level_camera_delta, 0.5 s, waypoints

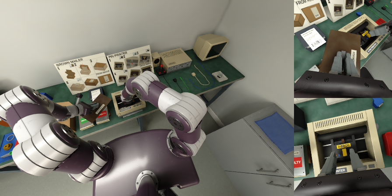R -153 733 439, -15 91 39, 93 0 36, 40. L -369 679 356, 34 72 60, 88 -1 -48, 13. Base. Camera 1734, 0 85 52, 100 0 0

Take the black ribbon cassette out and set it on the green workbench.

R500502500500500500500 L500499500500502500487
